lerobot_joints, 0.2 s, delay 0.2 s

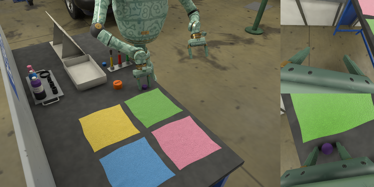R joints 63 24 -98 82 58 -65 83, 503 -103 15, 38 7 -92, 19 -98 0, 58. L joints -18 42 -5 128 36 -72 52, 382 329 108, 64 0 -77, 0 -100 0, 110. Torso joints 429. Base. Camera 1547 -421 885, -73 20 -65, 26 96 0
{"right_j1.pos": 62.5, "right_j2.pos": 24.2, "right_j3.pos": -98.5, "right_j4.pos": 81.8, "right_j5.pos": 58.3, "right_j6.pos": -64.6, "right_j7.pos": 82.9, "right_grip.pos": 53, "left_j1.pos": -17.7, "left_j2.pos": 42.1, "left_j3.pos": -5.2, "left_j4.pos": 128.2, "left_j5.pos": 36.0, "left_j6.pos": -71.8, "left_j7.pos": 52.3, "left_grip.pos": 100, "t1.pos": 429.4, "forward.pos": 0.0, "left.pos": 0.0, "turn_left.pos": 0.0}

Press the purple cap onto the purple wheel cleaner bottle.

{"right_j1.pos": 62.6, "right_j2.pos": 24.2, "right_j3.pos": -98.4, "right_j4.pos": 81.9, "right_j5.pos": 58.4, "right_j6.pos": -64.7, "right_j7.pos": 82.9, "right_grip.pos": 16, "left_j1.pos": -17.7, "left_j2.pos": 42.1, "left_j3.pos": -5.2, "left_j4.pos": 128.2, "left_j5.pos": 36.0, "left_j6.pos": -71.7, "left_j7.pos": 52.3, "left_grip.pos": 100, "t1.pos": 429.3, "forward.pos": 0.0, "left.pos": 0.0, "turn_left.pos": 0.0}
